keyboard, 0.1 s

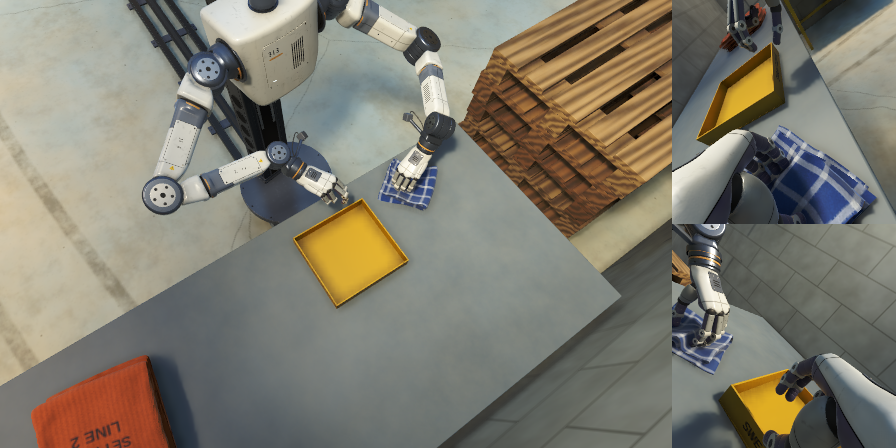R 20 1108 578, 42 89 -20, 80 -47 -38, 41, tips 15 19 124, 24 74 125, 6 75 125, -10 41 66, -21 39 59. L 247 1189 692, 0 100 -1, 67 1 74, 51, tips 14 -13 124, 21 -79 125, 4 -80 125, -12 -74 122, -28 -76 109. Base. Camera 2006, 2 91 40, 100 -2 0

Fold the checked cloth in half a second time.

R> x1 L> a4 w5 e3 x1 little 0 1 0
